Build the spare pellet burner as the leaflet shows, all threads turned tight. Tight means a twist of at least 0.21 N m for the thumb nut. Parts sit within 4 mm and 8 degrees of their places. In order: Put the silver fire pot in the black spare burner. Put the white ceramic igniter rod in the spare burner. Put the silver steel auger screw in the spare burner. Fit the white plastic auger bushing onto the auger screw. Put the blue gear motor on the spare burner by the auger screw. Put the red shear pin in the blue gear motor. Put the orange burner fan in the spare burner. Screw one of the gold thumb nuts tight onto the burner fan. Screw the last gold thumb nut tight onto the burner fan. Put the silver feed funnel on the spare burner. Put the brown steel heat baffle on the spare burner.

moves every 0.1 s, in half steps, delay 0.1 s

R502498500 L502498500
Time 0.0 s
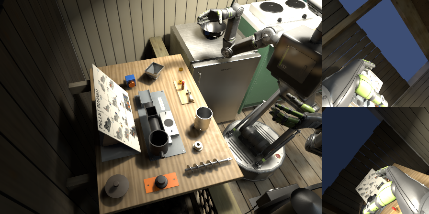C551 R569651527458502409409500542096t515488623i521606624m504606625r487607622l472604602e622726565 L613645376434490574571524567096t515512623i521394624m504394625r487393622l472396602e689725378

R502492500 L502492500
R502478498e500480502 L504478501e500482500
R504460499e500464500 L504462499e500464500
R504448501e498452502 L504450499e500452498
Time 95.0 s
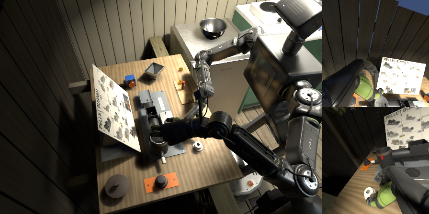C551 R548728393522558421403501474037t515511625i515582625m506544574r490540566l479539560e569708514 L505658361462565566587500550046t515484624i523423626m506422625r490460566l478461560e608662311

R509542467
R509540467
R509534473
R508522483e506510478
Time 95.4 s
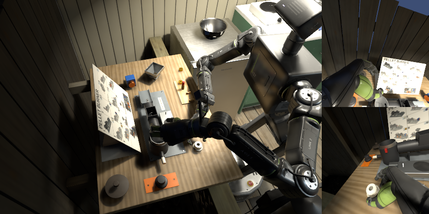C551 R549736386523558421404502474037t515511625i515582625m506544574r490540566l479539560e572713507 L505658361462565566587500550046t515484624i523423626m506422625r490460566l478461560e608662311

R505512490e501504486
Re501502492
hold
hold
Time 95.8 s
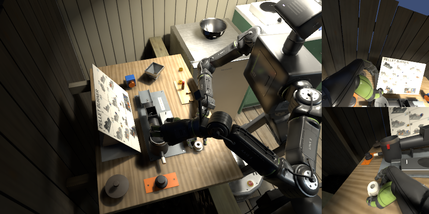C551 R550738385522558421403502474037t515511625i515582625m506544574r490540566l479539560e573714506 L505658361462565566587500550046t515484624i523423626m506422625r490460566l478461560e608661311

hold
Rt500505500i500494500
Rt500511500i500488500
Rt500511500i500488500
Rt500511500i500488500
Rt499511500i500489500
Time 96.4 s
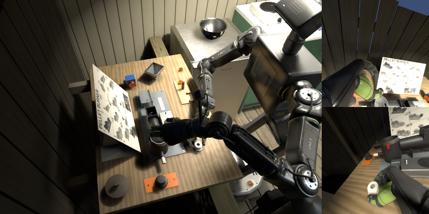C551 R550738385522558421403502474022t515520625i515572626m506544574r490540566l479539560e573714506 L505658361462565566587500550046t515484624i523423626m506422625r490460566l478461560e608661311

Rt500507498i501492498m500500499r500500499l500500499
Rt501515495i502484495m500500497r500500497l500500497
Rt502522493i503477492l501500497
Ri503478493m500500497r500500497
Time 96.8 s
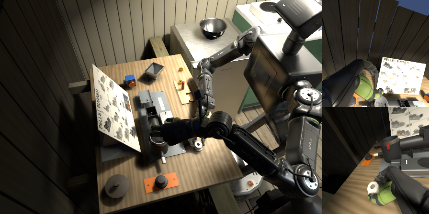C551 R550738385522558421403502474020t515521624i515570625m506544572r490540564l478539558e573714506 L505658361462565566587500550046t515484624i523423626m506422625r490460566l478461560e608661311

R502492502t502524494i503477493m500500497r500500497l501501498
R502484504i504477493m500500497l501500498
R499466512m500500497r500500497l500500498
R498448522m500500497r500500497l500500498
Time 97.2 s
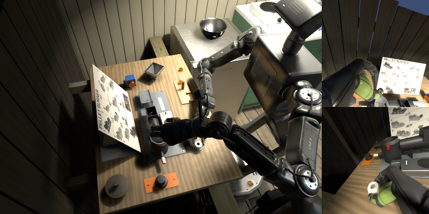C551 R549734386522558421403502474019t515522624i516569625m506544568r490540561l479540555e572713506 L505658361462565566587500550046t515484624i523423626m506422625r490460566l478461560e608661311

R494428538e471460531
R489418549504500500500m500500497r500501497l500501498e464446543
R482422561512500503500e461434546
R477436570522500506500e461424546
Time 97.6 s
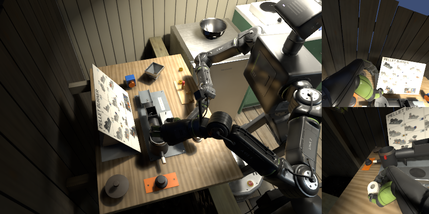C551 R547721394522559422403502474019t515522624i516569625m506544565r491541558l479540553e565702515 L505658361462565566587500550046t515484624i523423626m506422625r490460566l478461560e608661311

R468458577533500507500m500501498r499501499l500501498e461414544
R462476583545498510500
R455486586551498513500
R453490588555500513500t503524494r500501499
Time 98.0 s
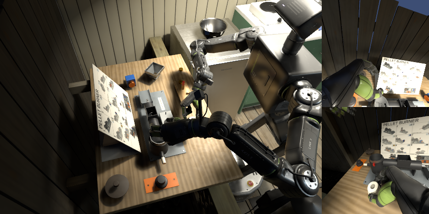C551 R539714411517579441403502475020t515522624i516569625m506545563r490542557l478541551e558684523 L505658361462565566587500550046t515484624i523423626m506422625r490460566l478461560e608661311

R451492588555500513500
R448494583555498513500
R438496574555498513500e481440492
R427496565553500513500
